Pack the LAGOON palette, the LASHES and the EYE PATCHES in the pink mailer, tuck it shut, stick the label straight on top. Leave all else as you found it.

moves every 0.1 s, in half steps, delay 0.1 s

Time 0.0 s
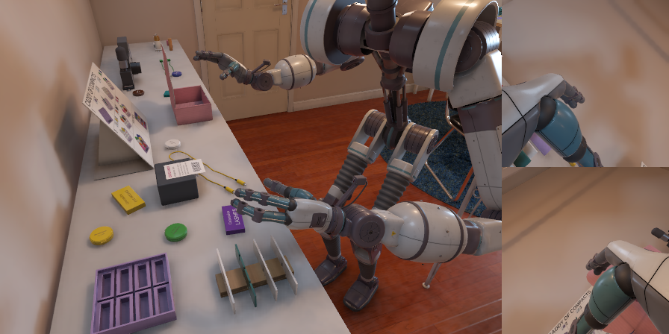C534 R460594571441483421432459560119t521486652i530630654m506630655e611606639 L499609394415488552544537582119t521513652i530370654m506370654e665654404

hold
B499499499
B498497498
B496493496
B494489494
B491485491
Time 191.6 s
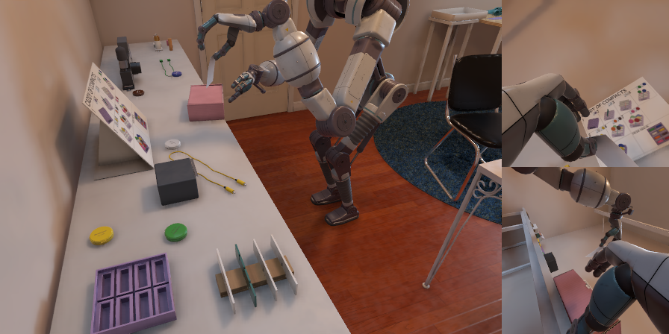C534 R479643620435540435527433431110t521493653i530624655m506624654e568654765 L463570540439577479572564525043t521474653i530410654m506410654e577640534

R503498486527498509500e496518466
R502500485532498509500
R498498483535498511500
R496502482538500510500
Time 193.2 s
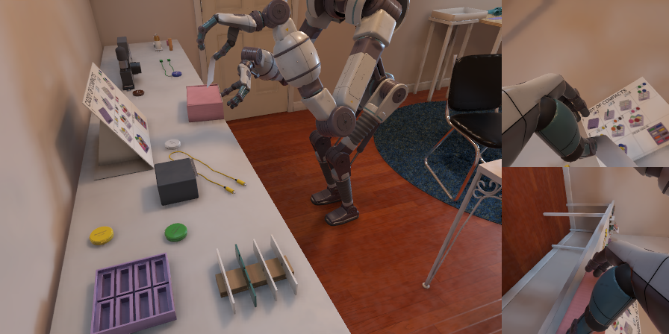C534 R470645609424558470537500407111t522492653i530624655m506624654e546658738 L463570540439577479572564525043t521474653i530410654m506410654e577640534

R471498490e486498485
R468500491e482496487 Lt500499500
R465500492e479494488 Lt500499500
R464500491 Lt500499501
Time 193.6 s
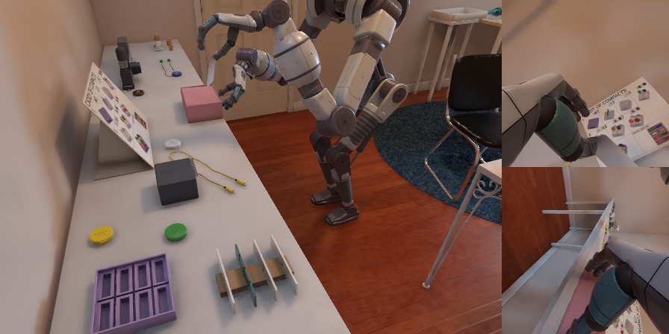C534 R464645607424558470537500407111t522492653i530624655m506624654e542658735 L463570540439577479572564525043t521474653i530410654m506410654e577640534

R464500491 Lt500500501
R465500489
R465498489
R465500489
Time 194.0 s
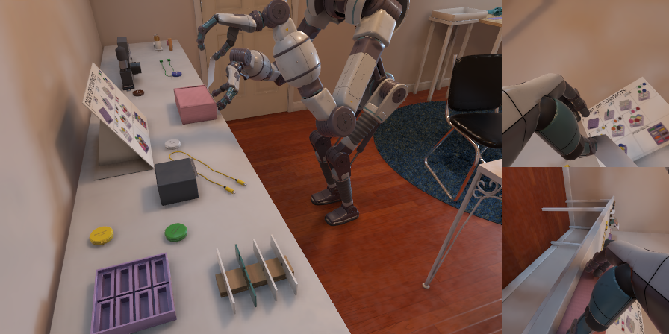C534 R456645605424558470537500407111t522492653i530624655m506624654e537656732 L463570540439577479572564525043t521474654i530410654m506410654e577640534

R464500491
R466500490m499500500 Lt500500499
R470500492
R482498495 Lt500501499
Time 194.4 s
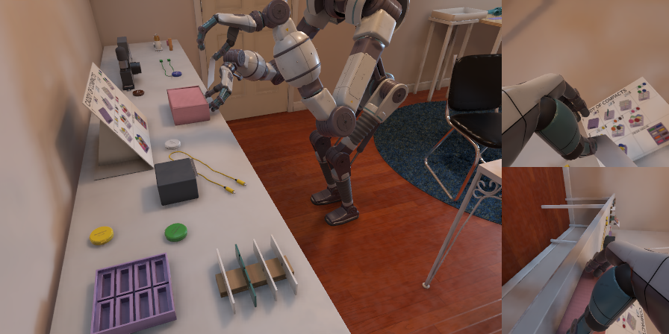C534 R449645603424558470537500407111t522492653i530624655m506624654e533654730 L463570540439577479572564525043t521474654i530410654m506410654e577640534

R494500499m500499500
hold
hold
hold
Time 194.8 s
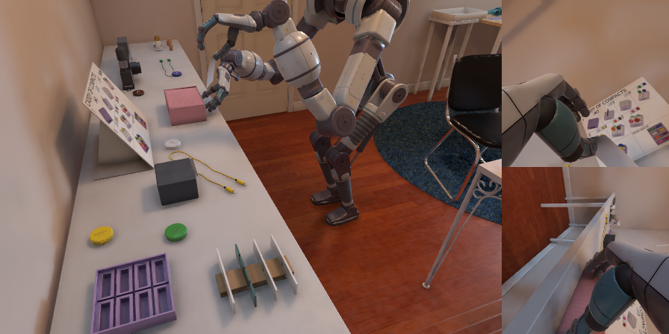C534 R448645602424558470537500407110t521492653i530624655m505623654e532653729 L463570540439577479572564525044t521474653i530410654m506410654e577640534

R516492504
R529482510t500502500i500498500m500498500e513506505
R525464517501500494500t500506500i500495500m500495500
R511446522502502488500t500508500i500492500m500492500 L500502504i500501500m500501500
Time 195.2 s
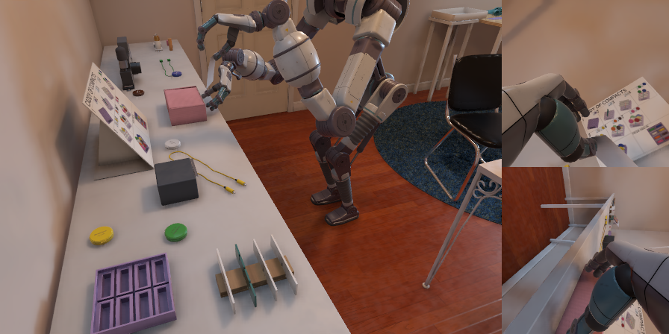C534 R451642604424558470537500407107t522494653i530622655m505622654e533654730 L463570540439577479572564525044t521475653i530410654m506410654e577640534

R495428529504502481500t500510500i500490500m500490500 L483514525500494504500t500498500m500500501
R486422533504502477500t500510500i500490500m500489500 L468526549498488508500t500494500i500503500m500501500
R475424536504502477500t500511500i500490500m500489500e438456492 L462534563497486510500t501491499i500505499m500502499
R464430539504504477500t500511500i500490500m500489500e440456489 L463534566497484510500t501494499i500504499m500502499
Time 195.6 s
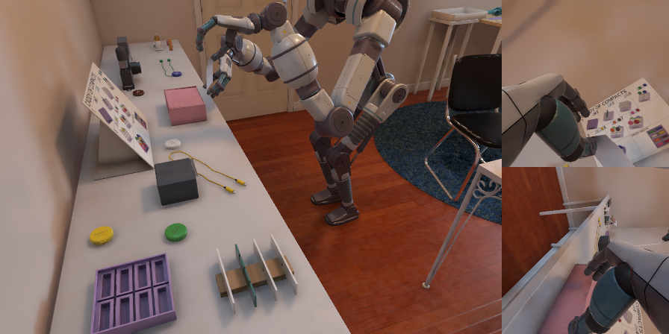C534 R451628610432568472536498407082t522506653i530609655m506609654e522646730 L459574546438574475568567529039t521471653i530413654m506411654e574644542

R447444537505504475500t500510500i500489500m500489500e440452489 L464534564498484512500t500494498i500503499m500502499
R430456539504502477500t500510500i500489500m500489500e441448490 L463532562498486512500t500499500i500500501m500501500
R417470541504502477500t500509500i500489500m500490500 L463534562497486510500t500498500i500501500
R413474540503502479500t500509500i500490500m500490500 L462534563497486510500t500501500i500499500e486522566
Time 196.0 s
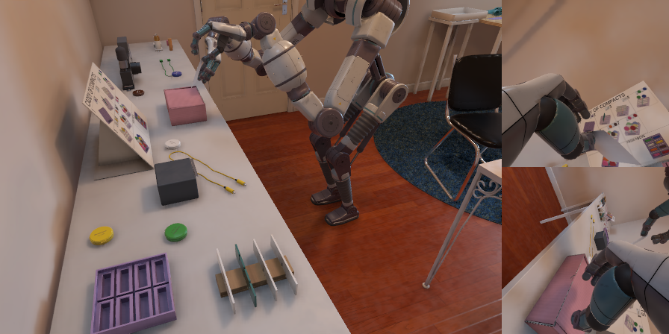C534 R439618618444579476534495406055t522519653i530595655m506595654e510636728 L451580559435569468560572535030t522465652i530415654m506413653e570651558

R411474539503502479500t500509500i500490500m500490500 L461534565497484510500t500499500i500501500e487508536
R411474539503504479500t500510500i500495500m500495500 L462534563498484512500t500501500i500499500m500499500e484494507
R411476539505504480500t500508500i500494500m500495500 L464532560498486512500t500499500i500501500m500501500e481490505
R413478540505502480500t500504500 L462534559497486510500t500498500i500501500m500501500e475486504
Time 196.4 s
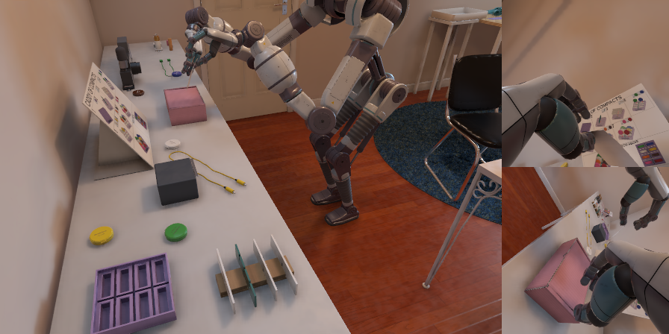C534 R421614626457588479531492405033t522531654i530585655m506585654e499624724 L443587572434563459549577540030t522465652i530416654m506413654e567651563

R413474540505502480500i500498500m500499500 L460532562497486510500t500494499i500505499m500504499e465474496
R418476539504504481500t500508498i500494499m500497499 L460532562499486511500i500505499m500504500e458466490
R450486524t500501500i500499500m500499500 L463534562499486511500t500495499i500505499m500504500e457472503
R482496508502502497500 L464534560499486511500i500503500m500503500e461486533
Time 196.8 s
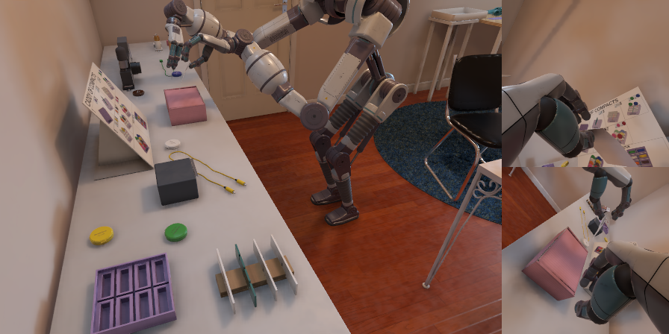C534 R404610633470594482529491405023t522537653i530579654m506581654e491611720 L435593584434557451539582543020t522460651i530421653m506417653e559645563

L463532562500486509500t500497500i500503500m500503500e465496558
Ri500501500 L465528558500488509500e468498565
Ri500501500 L478518538499492506500t500497500i500503500m500503500
L492510514t500497500i500503500m500503500
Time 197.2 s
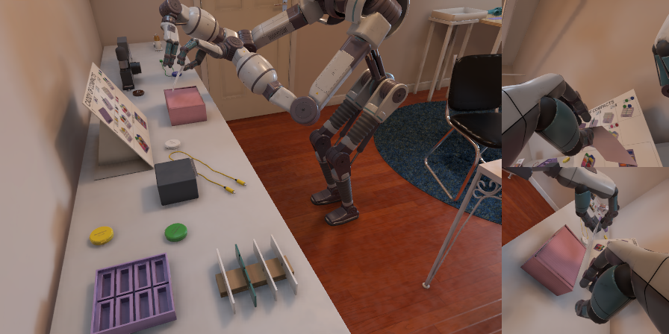C534 R403609634470594483529491405026t522535653i530581655m506581654e490611720 L427600596435552444528585545014t522456651i530424653m506420653e552645574

Lt500497500i500503500m500503500
Lt500497500i500503500m500503500
Lt499509503i500495502m500499501
R499500502 Lt499511503
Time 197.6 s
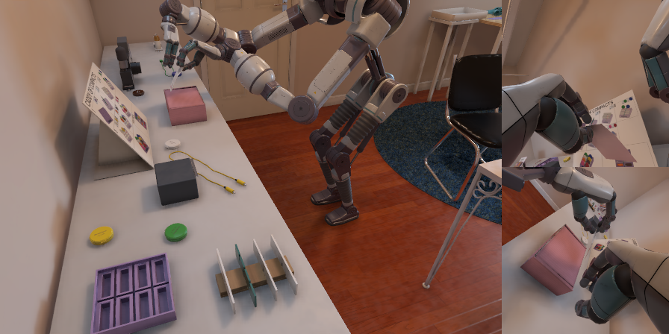C534 R403609633470594483529492405026t522534654i530581655m506581654e490611719 L427600596436551443528585545007t522453651i530427653m506424653e552645574

Lt499511502
R499500502 L500500500t499507501
R499500502
hold
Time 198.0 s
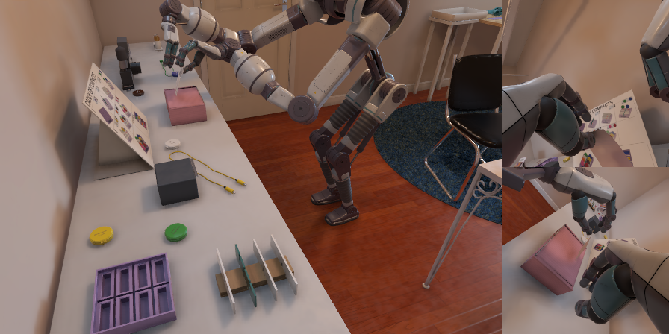C534 R403610634470594483529491405026t522534654i530581655m506581654e490611720 L427600596436551444528585545024t521466654i530422655m506422654e552645574

Lt500499500
hold
L500502500t500497500
L502514501498500508500t501497499
